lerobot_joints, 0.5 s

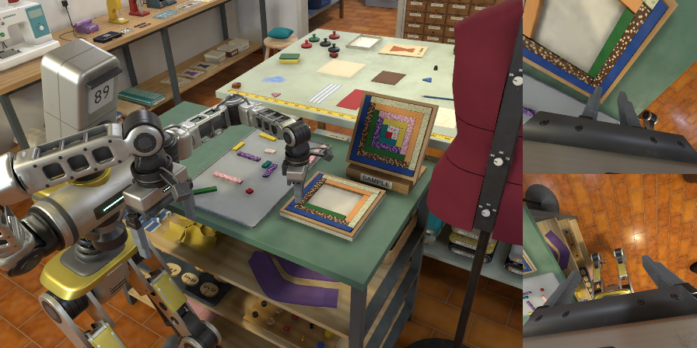R joints 150 17 -119 79 -35 98 -130, 394 -86 369, 0 0 -100, 0 -100 0, 110. L joints 83 88 -78 108 91 -95 42, 358 437 93, 0 0 -100, 36 -93 0, 29. Torso joints 323. Base. Camera 942 -504 927, -50 66 -56, 82 56 -8
{"right_j1.pos": 149.8, "right_j2.pos": 17.5, "right_j3.pos": -119.2, "right_j4.pos": 78.9, "right_j5.pos": -34.9, "right_j6.pos": 98.1, "right_j7.pos": -130.0, "right_grip.pos": 100, "left_j1.pos": 83.3, "left_j2.pos": 87.7, "left_j3.pos": -78.4, "left_j4.pos": 108.3, "left_j5.pos": 91.1, "left_j6.pos": -94.8, "left_j7.pos": 41.7, "left_grip.pos": 27, "t1.pos": 322.9, "forward.pos": 0.0, "left.pos": 0.0, "turn_left.pos": 0.0}

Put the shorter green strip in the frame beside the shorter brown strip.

{"right_j1.pos": 149.9, "right_j2.pos": 17.3, "right_j3.pos": -119.1, "right_j4.pos": 78.2, "right_j5.pos": -34.7, "right_j6.pos": 98.7, "right_j7.pos": -130.2, "right_grip.pos": 100, "left_j1.pos": 83.8, "left_j2.pos": 95.5, "left_j3.pos": -79.2, "left_j4.pos": 125.4, "left_j5.pos": 93.1, "left_j6.pos": -93.2, "left_j7.pos": 71.3, "left_grip.pos": 27, "t1.pos": 319.3, "forward.pos": -0.1, "left.pos": 0.0, "turn_left.pos": 0.0}
